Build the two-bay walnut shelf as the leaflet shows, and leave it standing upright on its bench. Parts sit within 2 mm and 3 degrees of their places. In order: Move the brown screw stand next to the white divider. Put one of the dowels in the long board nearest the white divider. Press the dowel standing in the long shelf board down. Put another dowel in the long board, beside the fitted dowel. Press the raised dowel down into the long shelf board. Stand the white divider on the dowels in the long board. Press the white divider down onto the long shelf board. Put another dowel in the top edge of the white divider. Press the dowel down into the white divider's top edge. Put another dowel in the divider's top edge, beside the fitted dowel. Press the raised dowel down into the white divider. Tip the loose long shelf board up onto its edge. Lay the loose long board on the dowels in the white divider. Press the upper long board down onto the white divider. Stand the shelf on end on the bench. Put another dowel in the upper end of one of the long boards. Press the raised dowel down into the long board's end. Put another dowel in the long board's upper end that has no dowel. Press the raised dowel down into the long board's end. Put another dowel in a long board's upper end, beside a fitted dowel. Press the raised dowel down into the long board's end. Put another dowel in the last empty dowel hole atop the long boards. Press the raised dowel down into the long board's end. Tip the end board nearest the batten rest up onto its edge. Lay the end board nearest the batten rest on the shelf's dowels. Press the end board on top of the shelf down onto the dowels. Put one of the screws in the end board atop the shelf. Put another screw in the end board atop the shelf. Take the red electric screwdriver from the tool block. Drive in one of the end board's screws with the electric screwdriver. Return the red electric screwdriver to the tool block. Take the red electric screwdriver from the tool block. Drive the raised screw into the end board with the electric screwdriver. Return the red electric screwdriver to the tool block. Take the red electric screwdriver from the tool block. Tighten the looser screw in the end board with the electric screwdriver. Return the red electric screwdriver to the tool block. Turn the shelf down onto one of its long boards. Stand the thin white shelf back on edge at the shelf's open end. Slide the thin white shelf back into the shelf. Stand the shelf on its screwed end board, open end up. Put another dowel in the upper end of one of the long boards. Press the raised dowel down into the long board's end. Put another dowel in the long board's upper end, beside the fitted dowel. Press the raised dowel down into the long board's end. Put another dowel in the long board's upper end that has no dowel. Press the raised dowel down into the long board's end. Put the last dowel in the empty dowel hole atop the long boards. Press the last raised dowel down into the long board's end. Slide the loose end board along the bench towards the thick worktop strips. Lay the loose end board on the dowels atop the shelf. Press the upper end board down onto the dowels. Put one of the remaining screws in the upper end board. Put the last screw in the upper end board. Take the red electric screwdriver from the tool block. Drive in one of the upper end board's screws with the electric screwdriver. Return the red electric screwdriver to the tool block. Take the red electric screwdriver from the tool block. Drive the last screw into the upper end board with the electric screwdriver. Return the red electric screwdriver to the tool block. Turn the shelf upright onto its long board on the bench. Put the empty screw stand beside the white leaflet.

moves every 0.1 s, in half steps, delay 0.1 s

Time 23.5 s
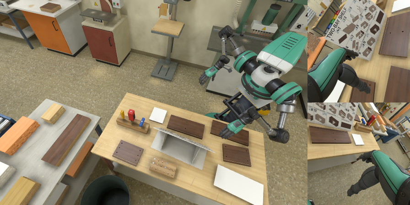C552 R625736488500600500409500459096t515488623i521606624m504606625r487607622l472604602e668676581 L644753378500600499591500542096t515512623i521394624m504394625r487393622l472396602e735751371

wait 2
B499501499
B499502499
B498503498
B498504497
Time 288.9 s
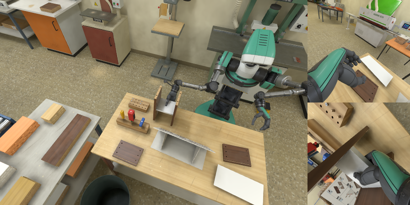C552 R537761439465502406486599507009t516536623i520561626m501559625r487557621l473555609e641754491 L690731379446558439430509570042t515482624i521425626m503425625r487424622l472422609e780692432

R503508504e500502500
R504500503500500500500
hold
hold
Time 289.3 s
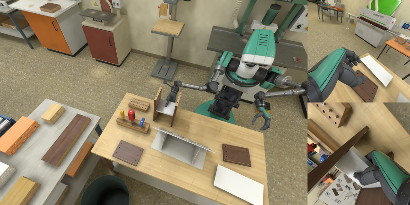C552 R537763439465503406486599508009t516536624i520561626m500559625r488557621l472555609e641755491 L690731379446558439430509570042t515482624i521425626m503425625r487424622l472422609e780692432

Ri499468483r502492497l499498499
hold
R502496502
R502498502
hold
R502498502
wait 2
R502502502t499525489i500483493m503491496r500496499l500499500
Rt500501500i500500501m500499500r500500501l500501500
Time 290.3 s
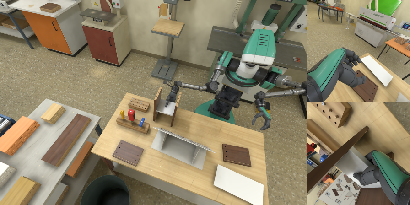C552 R537763439465502406486599508009t516536624i520561625m501558625r488556621l472554608e641755491 L690731379446558439430509570042t515482624i521425626m503425625r487424622l472422609e780692432

Rt500499500i500501500m499501500r500501500
R502500502t499499500i500502500m499502500r500502500l500502500
Rt499499499i500502499m499502499r500503499l500503500
Rt500499499i500503499m500503499r500503500l499503500
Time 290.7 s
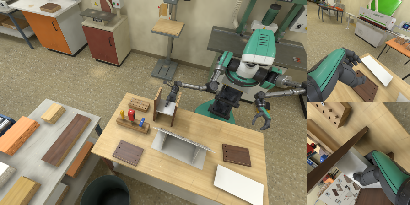C552 R537763439465502406486599507014t516532624i520563626m500560625r487558622l472556608e641755491 L690731379446558439430509570042t515482624i521425626m503425625r487424622l472422609e780692432

Rt499492500i500508500m500508500r500506500l499511500
Rt499485500i500512500m501512501r500511500l500517501
Ri500511500m501512501r500515500l500515501
Rt500493500i500505500m502508500l501511500
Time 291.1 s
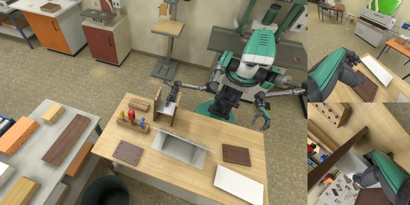C552 R537763439465502406486599508035t515522624i520573625m501570625r487567621l471570609e641755491 L690731379446558439430509570042t515482624i521425626m503425625r487424622l472422609e780692432

Rm503503500
hold
hold
hold
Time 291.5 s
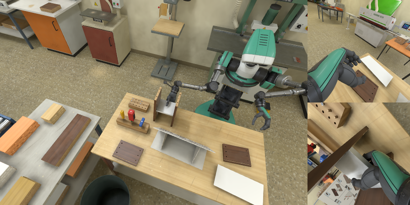C552 R537763439465502406486599508042t515518624i520576625m504575625r487576622l472578609e641755491 L690731379446558439430509570042t515482624i521425626m503425625r487424622l472422609e780692432

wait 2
R503498508
R509498525
R515498538e517504492
R518498545e519502490
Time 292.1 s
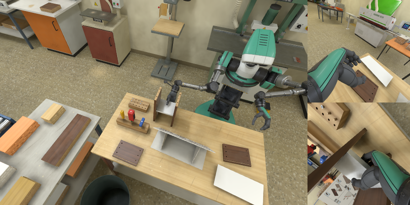C552 R539763444465502406486599508042t515518624i520576625m504575625r487576622l472578609e643756491 L690731379446558439430509570042t515482624i521425626m503425625r487424622l472422609e780692432

R521496553e519504492
R525498568e519508494
R527496570e517506496
R524498562e512504498
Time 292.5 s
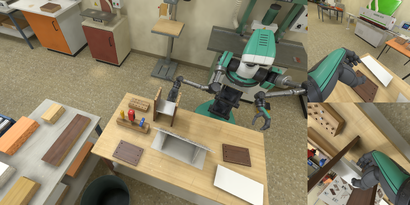C552 R544763457465502406486599508042t515518624i520576625m504575625r487576622l472578609e647757489 L690731379446558439430509570042t515482624i521425626m503425625r487424622l472422609e780692432

R517498543
R507500521
hold
hold
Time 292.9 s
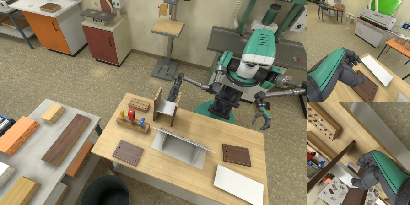C552 R546763462465502406486599507042t515518624i520576625m504575625r487576622l472578609e648758489 L690731379446558439430509570042t515482624i521425626m503425625r487424622l472422609e780692432

hold
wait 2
R498500498
R496502497
hold
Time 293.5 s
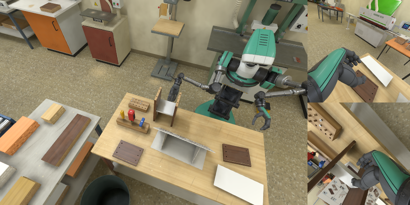C552 R545763462465502406486599507042t515518624i520576625m504575625r487576622l472578609e648758489 L690731379446558439430509570042t515482624i521425626m503425625r487424622l472422609e780692432

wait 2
Rt500499500i501501500
Rt500493502i501509502m500505501r500494498l500499500
Rt500482502i502517502m501515502r501478487l503485497
Rt500475499i502524499m502525500r502467467l505469484
Rt500478497i502521497m502525499r503472454l506464462
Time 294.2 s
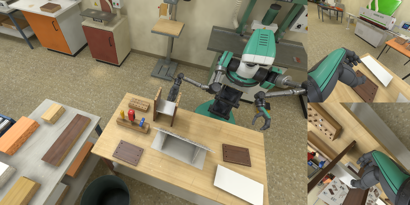C552 R545763462465502406486599507067t515506626i522589628m504585627r488560613l474568607e648758489 L690731379446558439430509570042t515482624i521425626m503425625r487424622l472422609e780692432

Rt500486497r502488462l503479458
Rr501498479l501493472
hold
Rr500500496l501500495
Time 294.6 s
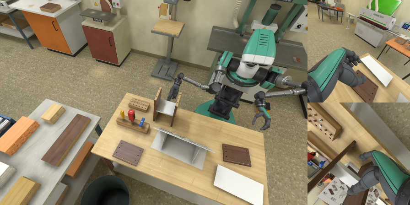C552 R545763462465502406486599507096t515488623i524606624m506606626r490540569l478539564e648758489 L690731379446558439430509570042t515482624i521425626m503425625r487424622l472422609e780692432

Rr500500498
R503486504
R507462511l500500499e494496499
R510436517e488494502
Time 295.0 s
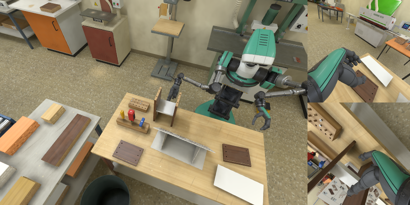C552 R546761463465502406486599507096t515487623i524606624m506606626r490540566l479539560e647757489 L690731379446558439430509570042t515482624i521425626m503425625r487424622l472422609e780692432

R513416524e479492505
R517402524e473484506
R517398526e469480508
R517396526e465472507
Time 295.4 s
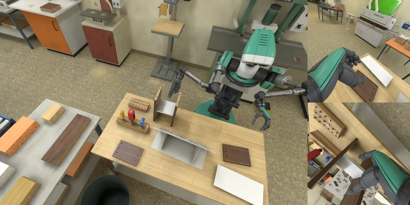C552 R549743467465503406486599508096t515488623i524606624m506606625r490540566l479539560e642754490 L690731379446558439430509570042t515482624i521425626m503425625r487424622l472422609e780692432

R517396526e460468509
R517398526e460458509
R515398526e481420489
R510396519e501386478
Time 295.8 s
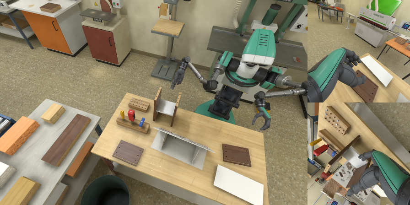C552 R552722473465503407487599508096t515488623i524606624m506606625r490540566l479539560e636744491 L690731379446558439430509570042t515482624i521425626m503425625r487424622l472422609e780692432

R507396505e506384485
R492408483e492418503
R472434454e474462517
R462462440e474484517
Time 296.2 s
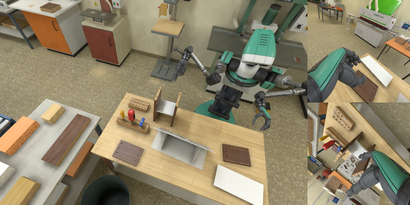C552 R552701472465502406486599508096t515487623i524606624m506606625r490540566l479539560e634726490 L691731379446557438430509570042t515482624i521425626m503425625r487424622l472422609e780692432

R465486445e489484509
R479496463e500486502
R492498485e504492499
hold
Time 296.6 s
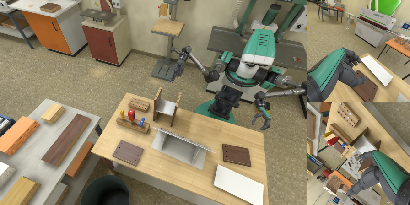C552 R545698462465503406486599508096t515487623i524606624m506606625r490540566l479539560e632723492 L690731379446558439430509570042t515482624i521425626m503425625r487424622l472422609e780692432

hold
hold
hold
hold
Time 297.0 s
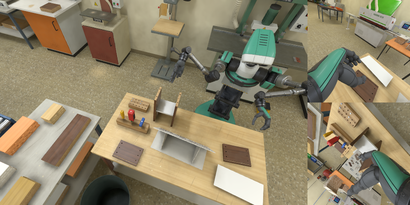C552 R545698462465502406486599508096t515487623i524606624m506606625r490540566l479539560e632723491 L690731379446558439430509570042t515482624i521425626m503425625r487424622l472422609e780692432

B503495500
B508485500
B513473500
B517463500
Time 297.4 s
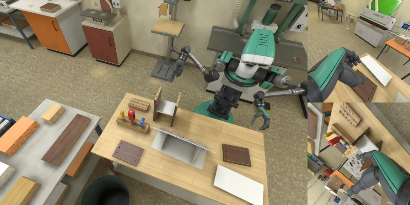C552 R540697462465502406486599508096t515487623i524606624m506606625r490540566l479539560e626723492 L685731379446557439430509570042t515482624i521425626m503425625r487424622l472422609e774692433

B522455499
B525448499
B527443500
B529441500
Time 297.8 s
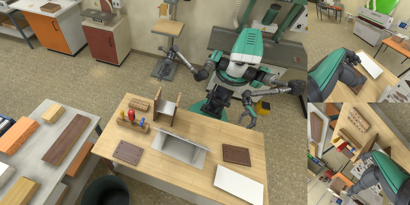C552 R516698465465502406486599508096t515487623i524606624m506606625r490540566l479539560e602723495 L660731382446558439430509571042t515482624i521425626m503425625r487424622l472422609e750692435

B529441500
B528443500
B525448500
B522455499
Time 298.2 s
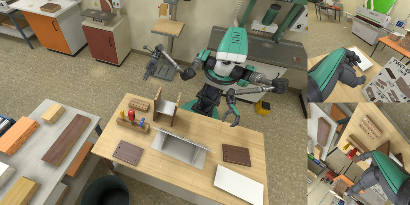C552 R488699468465502406486599508096t515487623i524606624m506606625r490540566l479539560e576723497 L633731385446558439430510571042t515482624i521425626m503425625r487424622l472422609e723692438

B518463499
B513473500
B508484500
hold
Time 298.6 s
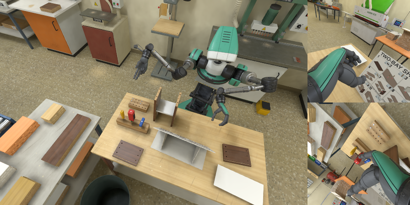C552 R474699470465502406487599508096t515488623i524606624m506606625r490540566l479539560e562723499 L619731386446558439430510571042t515482624i521425626m503425625r487424622l472422609e710692439

hold
hold
hold
hold
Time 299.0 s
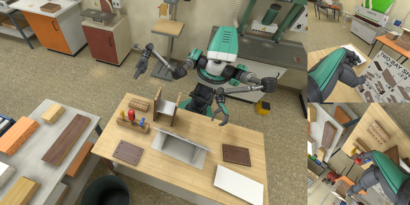C552 R476698470465502406486599508096t515487623i524606624m506606625r490540566l479539560e562723499 L620731386446558439430509571042t515482624i521425626m503425625r487424622l472422609e710692439

hold
hold
hold
R500490498497506494500t500504501i500493501m500496500e498498502
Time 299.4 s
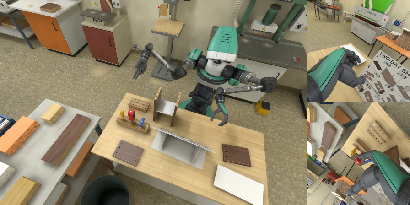C552 R475698470465502406486599508096t515487623i524606624m506606625r490540566l479539560e562723499 L620731386446558439430509571042t515482624i521425626m503425625r487424622l472422609e709692439

R498482498494514487500t500510501i500487501m500490500e498490502
R499474496492520481500t500511501i500486501m500488500e502478502
R499468494491524477500t500513500i500488500m500488500e504472503
R499466494489526474500t500512500i500489500m500488500e503474504
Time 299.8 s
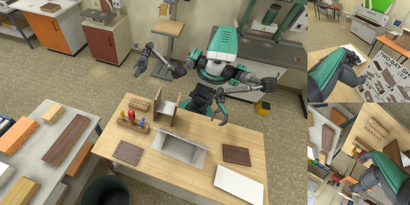C552 R474693469453503412500600503077t515500624i523590626m506594625r490540566l479539560e562719499 L619731386446558439430509571042t515482624i521425626m503425625r487424622l472422609e710692439

R497474494489528474500t500513500i500489500m500488500e501476504
R495480493487528476500t500514500i500489500m500488500e502478502
R495492491487526476500t500512500i500488500m500488500e504492501
R495500491489526476500t500510500i500488500m500488500e502496500
